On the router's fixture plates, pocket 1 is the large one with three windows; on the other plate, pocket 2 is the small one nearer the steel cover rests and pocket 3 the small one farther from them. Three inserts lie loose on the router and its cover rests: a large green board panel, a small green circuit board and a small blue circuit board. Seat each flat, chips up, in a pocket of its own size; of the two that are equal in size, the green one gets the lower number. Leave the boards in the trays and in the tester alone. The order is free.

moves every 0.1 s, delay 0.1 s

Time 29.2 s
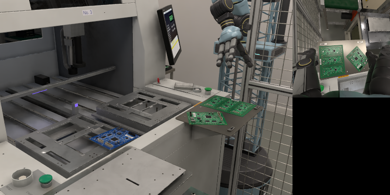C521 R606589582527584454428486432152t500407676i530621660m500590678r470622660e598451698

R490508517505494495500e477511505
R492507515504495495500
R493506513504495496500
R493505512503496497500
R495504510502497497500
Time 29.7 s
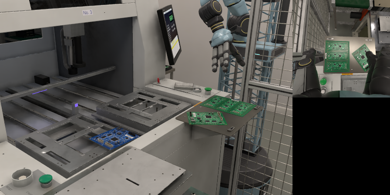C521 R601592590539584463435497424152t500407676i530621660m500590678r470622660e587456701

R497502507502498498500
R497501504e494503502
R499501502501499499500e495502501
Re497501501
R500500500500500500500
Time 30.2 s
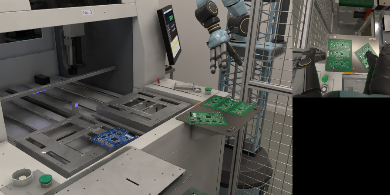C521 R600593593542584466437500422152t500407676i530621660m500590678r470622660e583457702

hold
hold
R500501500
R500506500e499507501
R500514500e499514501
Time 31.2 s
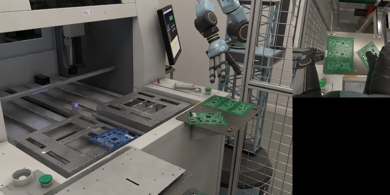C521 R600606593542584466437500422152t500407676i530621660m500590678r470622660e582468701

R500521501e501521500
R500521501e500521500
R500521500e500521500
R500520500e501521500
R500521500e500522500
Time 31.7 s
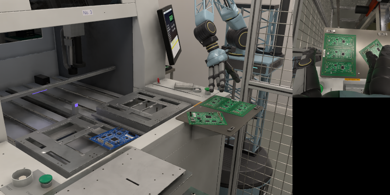C521 R600616593542584466437500422152t500407676i530621660m500590678r470622660e582479701

R500521500e500521500
R500520500e501521500
R500517500e503519502
R500511500e504515503
Re503507502
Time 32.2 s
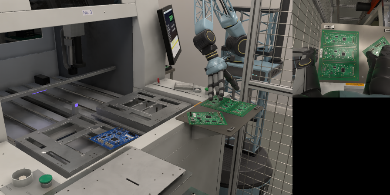C521 R600626593542584466437500422152t500407676i530621660m500590678r470622660e583489701

hold
hold
hold
hold
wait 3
R501506501
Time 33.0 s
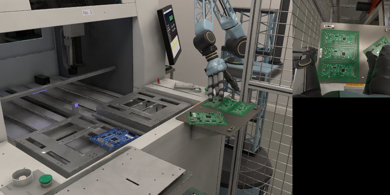C521 R600627593542584466437500422152t500407676i530621660m500590678r470622660e584491702

R501511503
R501514503
R500513503
R501513502
R501512502
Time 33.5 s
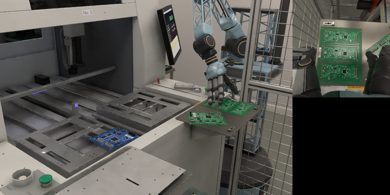C521 R600632594542584466437500422152t500407676i530621660m500590678r470622660e581493701

R500510502500501500500
R500508501
R500507501
R500506500
R500505500
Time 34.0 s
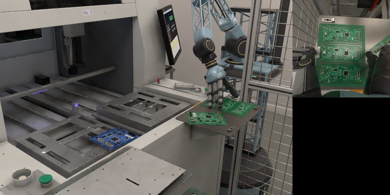C521 R601637595542584466436500423152t500407676i530621660m500590678r470622660e578496699

R500504500
hold
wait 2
Rt500503500i500503497m500497500r500503497
Rt500507500m500493500
Rt500510500m500490500
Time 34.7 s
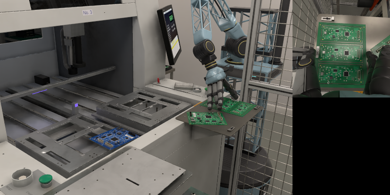C521 R600638595542584466436500423152t500408676i530621660m500590678r470622660e577496699

Rt500511500m500490500
Rt500506500m500499500
Rt500503501i500503497m500493502r500502498
Rt500496499i500504496m500500499r500504496
Rt500499499m500497499r500504496
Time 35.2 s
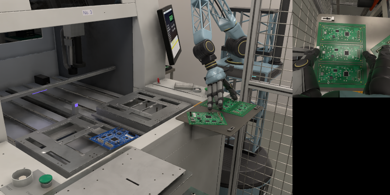C521 R600638595542584466436500423136t500420677i530620661m500579679r470621661e577496699

Rt500503499m500499499
Rt500505500m500498500
Rt500506501i500504496m500491501r500504497
Rt500512502i500501499m500480502r500500499
Rt500519503i500497503m500470502r500496503
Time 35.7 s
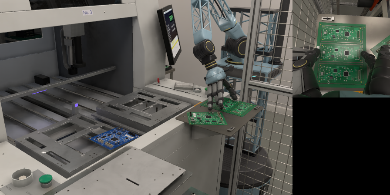C521 R601638595542584466436500423125t500422676i530619662m500571679r470621660e577496699

R500501500t500500499i500508493m500507499r500503497
Rt500494498i500508493m500516498
Rt500490497i500506495m500522496
Rt500492498i500502498m500511498
Rt500493498m500501499
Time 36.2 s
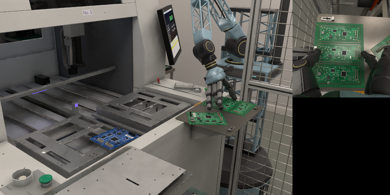C521 R600638595542584466436500423130t500423676i530624657m500577678r470624658e576496699

Rt500498500m500497501
Rt500501501i500502498
Rt500503501
Rt500506500i500502498m500496500
Rt500505501i500501499m500493501r500499501
Rt500511502i500498501m500483502r500494505
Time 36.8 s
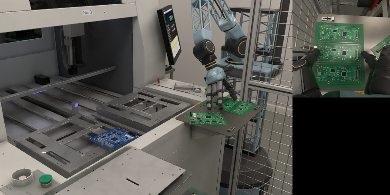C521 R601638595542584466436500423129t500422676i530622659m500574678r470624657e576496699

Rt500518502i500495504m500473501r500493506
Rt500520502i500493506m500471501r500492506
Rt500497499i500503497m500511499r500505496
Rt500490498i500507495m500521498
Rt500488498i500508494m500525497
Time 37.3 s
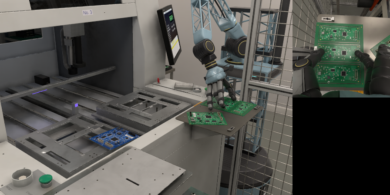C521 R600638595542584466436500423095t500435678i530615666m500554680r470618663e577496699

Rt500492498i500507494
Rt500494498m500503499
Ri500502498m500496501
Rt500499500i500504496m500495501
Rt500502501i500504496m500496501
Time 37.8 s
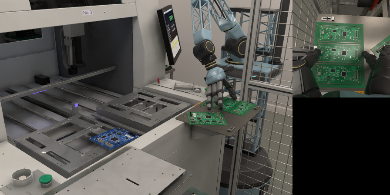C521 R601638595542584466436500423129t500423675i530622660m500576677r470624657e576497699

Rt500503501m500497500
Rt500503501i500504496
Rt500503501m500499500
Rt500503501
Rt500498501m500505500
Rt500493500m500508500
Rt500491501m500511500
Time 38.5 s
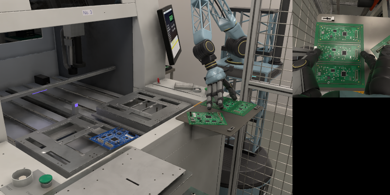C521 R600638595542584466436500423126t500424676i530622660m500574678r470624657e576496699

Rt500487499m500511500
Rt500491501m500511500
Rt500491500
Rm500504500
Rt500498499
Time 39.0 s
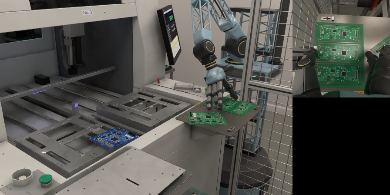C521 R600638595542584466436500423152t500408676i530622660m500590678r470624657e576496699

hold
hold
R500496500
R500492500
R500488500
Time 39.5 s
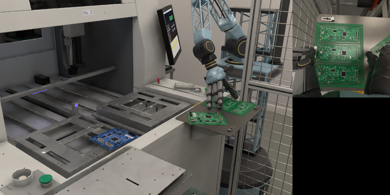C521 R600637595542584466436500423152t500407676i530622660m500591678r470624657e577496699

R500488500
R500491500
hold
hold
hold
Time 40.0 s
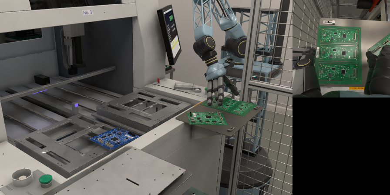C521 R601633595542584466436500423152t500407675i530622660m500591678r470624657e580494701

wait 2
R500502501
R501504502
R502505502
R502505502
R501506502500499499500
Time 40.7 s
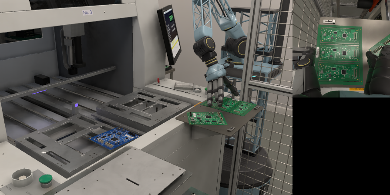C521 R601635595542584466436500423152t500407675i530622660m500591678r470624657e579494700

R501506501
R500506501
R501506501
R501506501
R500505500
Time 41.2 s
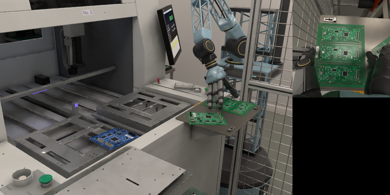C521 R601638596543584466437501422152t500407675i530622660m500591678r470624657e576496700

R500504500
R500503500
hold
R500500500
Rt500500501
Rm500499500
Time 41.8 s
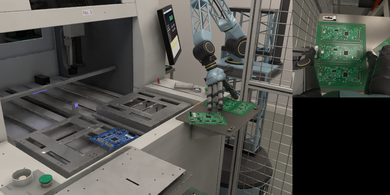C521 R601639596543584466437501422152t500407675i530622660m500591678r470624657e575497699

Rt500501501
hold
hold
R500501500t500502500
R500502500m500499501
hold
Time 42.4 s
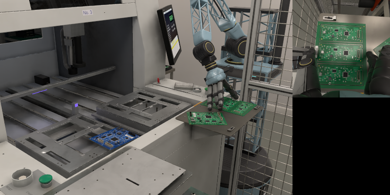C521 R601639596543584466437501422152t500407676i530622660m500591678r470624657e575497699

hold
Rt500504501i500503497m500497501
Rt500507501m500494500
Rt500510501m500490500
Rt500512501m500487501
Rt500514501m500485501
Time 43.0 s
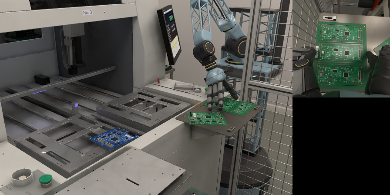C521 R601640596543584466437500422152t500411675i530621660m500588677r470624657e575497699

Rt500507503i500502498m500487504r500499501
Rt500513504i500499501m500476506r500495504
Rt500518505i500495504m500466506r500492507
Ri500493505r500492506
Ri500492506r500492506
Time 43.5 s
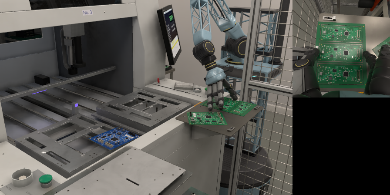C521 R601639596543584465437500422137t500419677i530617664m500579679r470619662e575497699

Rt500517503i500492506r500492506
Ri500492505r500492506
Ri500495503
Ri500504497r500507494
Ri500510493r500509492
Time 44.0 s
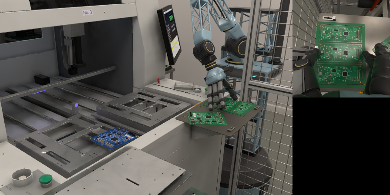C521 R601639596542584465437500422136t500419677i530606671m500578679r470617664e576497699

Ri500510493r500509492
Ri500509493r500507493
Ri500508494r500502498
Ri500507494r500499501
Ri500507494r500497503
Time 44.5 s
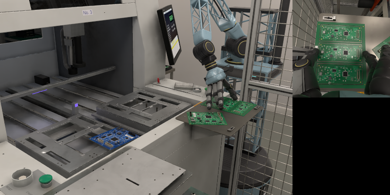C521 R601639596542584465437500422137t500419677i530620661m500579679r470627655e576497699

Rr500498502
hold
Ri500501499
Ri500501499
Ri500502498
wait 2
R501501500
R501498500
R501493500
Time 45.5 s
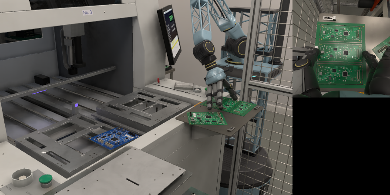C521 R601639596543584465437500422136t500419677i530627654m500579679r470625657e576497699

R501488500
R500484500
R500481500
R500479500
R500480500
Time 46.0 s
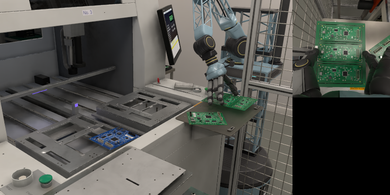C521 R601632596543584466437500422136t500419677i530627654m500579679r470625657e580493702

R500487500
hold
hold
hold
R500492500
